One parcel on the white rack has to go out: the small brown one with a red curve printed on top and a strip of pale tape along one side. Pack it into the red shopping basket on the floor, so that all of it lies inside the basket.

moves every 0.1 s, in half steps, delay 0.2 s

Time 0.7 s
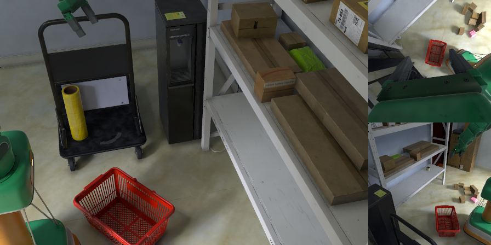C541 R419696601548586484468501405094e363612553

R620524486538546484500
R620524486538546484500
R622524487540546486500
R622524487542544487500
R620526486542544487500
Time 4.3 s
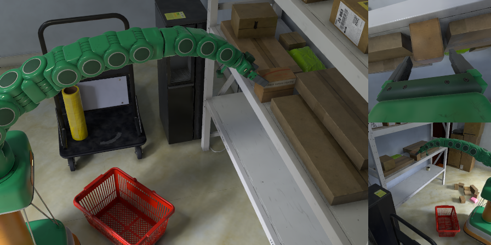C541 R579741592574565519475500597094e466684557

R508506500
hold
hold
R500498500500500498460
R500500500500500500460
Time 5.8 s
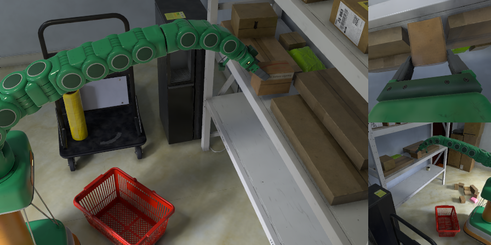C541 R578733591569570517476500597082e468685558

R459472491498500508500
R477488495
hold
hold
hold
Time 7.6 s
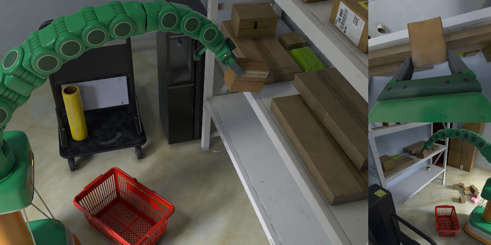C541 R551726586558580516478496597082e453658551

R395542484506508518500
R407568487509510514500
R420588490510512510500
R430602492508514510500
R435604496510514508500
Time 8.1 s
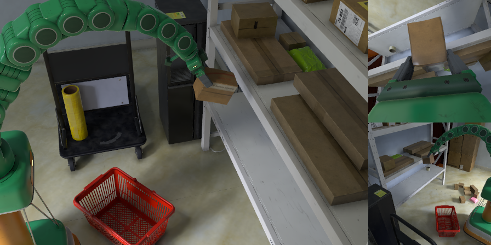C541 R524738582548586518486487598082e439646543

R434608493511514507500
R434608493508512508500
R436606494510514508500
R433608495510514508500
R433608495508514510500
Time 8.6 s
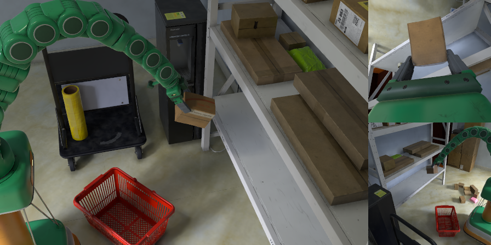C541 R505768581545587520500477597082e436656546

R435606496508514510500
R433608495506514510500
R434610493506514510500
R438604494506514510500
R432606493506514512500
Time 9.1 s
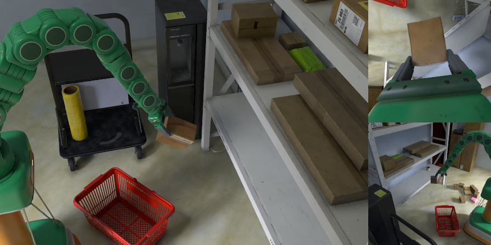C541 R487798580541589521515470594082e437673553

R431608495506514512500
R435606496504514511500
R434604493504516511500e511590523
R434606493504516511500e510594521
R432606493503514513500e511596517
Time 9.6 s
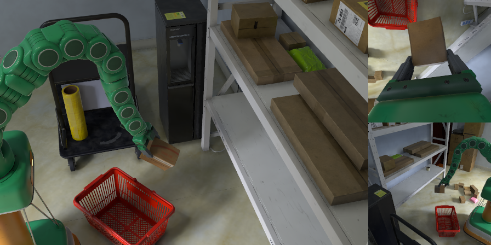C541 R470828578535592520532468589082e440696559

R432606493501514513500
R436604494501514513500
R438606492501514513500
R448608492499512512500
R458606495497510514500
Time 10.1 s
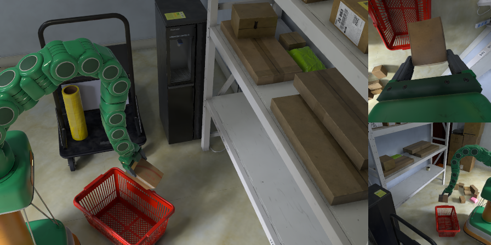C541 R452858577527595518548471583082e442724565

R466606496495508513500
R472606496495508513500
R480604496493506511500
R485600495492504510500
R494598499492504510500
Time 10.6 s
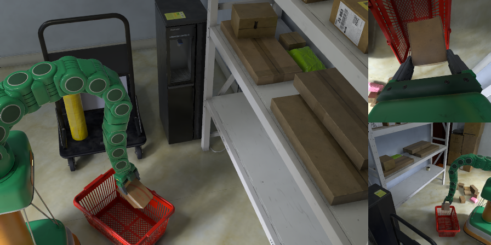C541 R442889575516598511558482579082e442753569

R497598497491502512500
R497594497493502511500
R498586500496502509500
R498574500
R500560502
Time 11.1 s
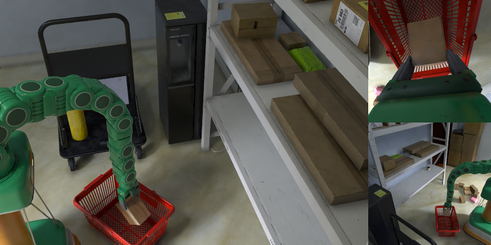C541 R440917574504600502562496578082e439780576

R500548500500500500500
R502536500
R502520500
hold
hold
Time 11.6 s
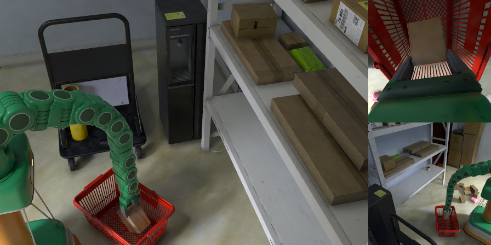C541 R440932575503600501562497578082e437797574

R500498498
hold
hold
R500498500500500500512
hold
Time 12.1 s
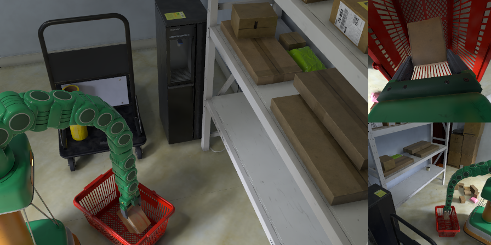C541 R440933574503600501562497578082e437798573

hold
hold
R500494500
R500476500
R498454500
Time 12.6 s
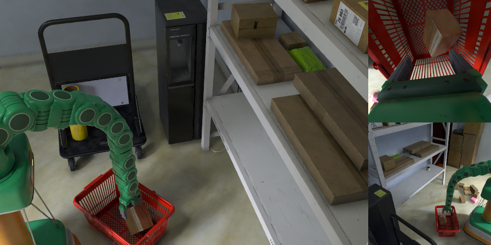C541 R440932574503600502562497578094e437797573

R500436500
R502424500
R502420500
R502420500
R500420500
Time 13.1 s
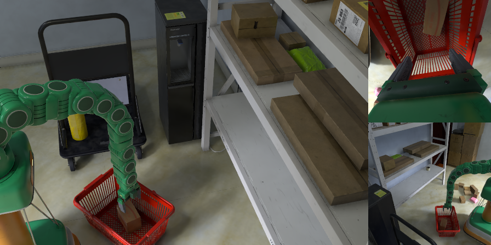C541 R440916574503600502562496578094e439783575

R500428500
R500444500
R502464502
R502482502
hold
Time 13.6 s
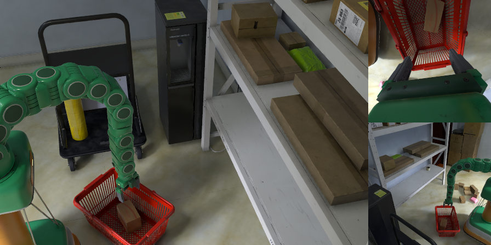C541 R440898574503600502562496578094e441764575

hold
hold
hold
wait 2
R500502500
hold
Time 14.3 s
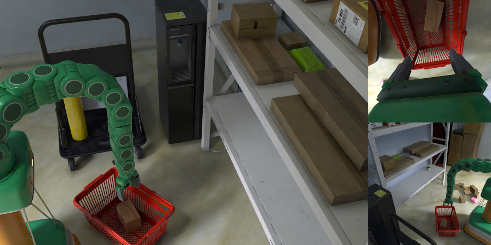C541 R440896574503600502562497578094e441761574

hold
hold
hold
hold
hold
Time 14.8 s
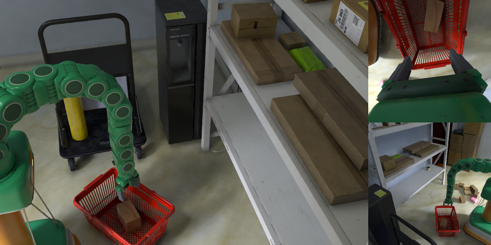C541 R440897574503600502562497578094e441762575

hold
hold
hold
hold
hold
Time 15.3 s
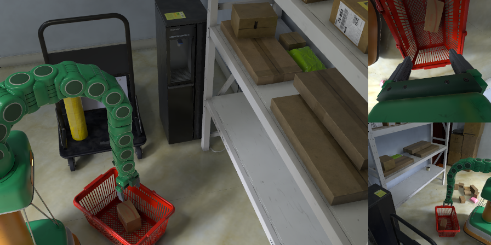C541 R440897574503600502562497578094e441762575

done
